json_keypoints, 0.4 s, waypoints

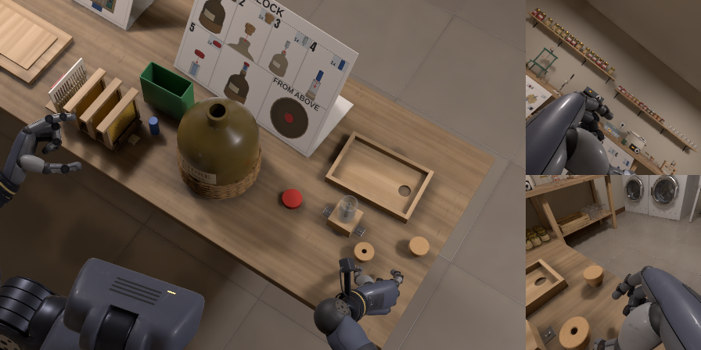R 506 -307 56, 67 21 -71, 30 -96 0, 39, tips 15 10 124, 15 83 125, 6 44 74, -10 40 66, -21 39 59. L 402 313 380, 48 -88 5, -78 -45 -42, 51, tips 15 -1 124, 15 -92 126, 6 -43 75, -10 -40 67, -21 -39 60. Camera -157 -252 1709, 42 14 -89, 37 -93 3
{"right": {"points": [425.8, -331.5, 141.2, 497.7, -278.5, 55.7, 515.0, -334.5, 55.8], "thumb": [15.1, 9.8, 124.3], "index": [15.2, 83.3, 125.4], "middle": [6.0, 43.6, 73.6], "ring": [-9.9, 40.0, 65.7], "little": [-21.1, 39.1, 59.2]}, "left": {"points": [344.1, 417.7, 373.8, 373.7, 296.4, 364.5, 429.8, 328.9, 394.8], "thumb": [15.4, -1.3, 124.3], "index": [15.2, -92.3, 125.5], "middle": [6.0, -43.2, 74.7], "ring": [-9.7, -40.1, 66.6], "little": [-21.3, -39.0, 60.0]}}

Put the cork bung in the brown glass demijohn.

{"right": {"points": [446.1, -322.5, 118.0, 518.0, -269.6, 32.7, 535.4, -325.0, 32.7], "thumb": [15.1, 10.2, 124.3], "index": [15.2, 83.4, 125.4], "middle": [6.0, 43.4, 75.0], "ring": [-9.8, 39.9, 65.9], "little": [-20.9, 38.3, 59.6]}, "left": {"points": [344.1, 417.5, 374.0, 373.8, 296.3, 364.7, 429.5, 328.5, 394.8], "thumb": [15.3, -1.2, 124.3], "index": [15.3, -91.8, 125.2], "middle": [6.0, -43.3, 74.8], "little": [-21.1, -39.1, 60.1]}}
